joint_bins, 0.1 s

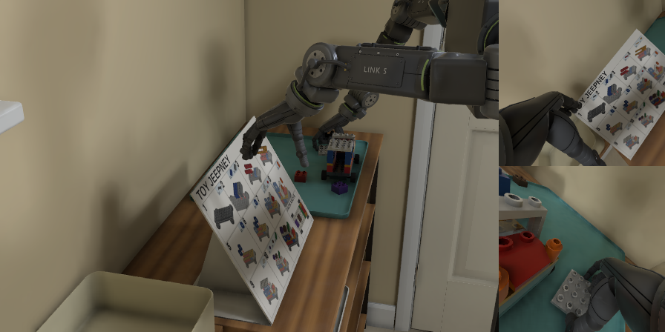R joints 55 78 -125 71 61 20 45, 340 -551 789, 0 12 -99, 100 -7 -1, 39, tips 13 4 97, 13 75 98, 5 37 62, -8 33 55, -18 32 50. L joints 117 73 -120 121 78 -49 28, 483 259 1119, 0 0 -100, -91 42 0, 81, tips 13 10 103, 18 -89 104, 3 -90 105, -11 -90 102, -24 -88 86. Torso joints 831. Base. Camera 465 1296 1570, 6 -91 -41, -100 -6 -1

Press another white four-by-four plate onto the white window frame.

128 128 128 128 128 128 128 69 128 129 128 128 127 128 128 128 128 128 128 128 128 128 127 128 128 128 128 128 128 128 255 128 128 128 128 128 128 128 128 128 128 128 128 128 128 128 128 128 128 128
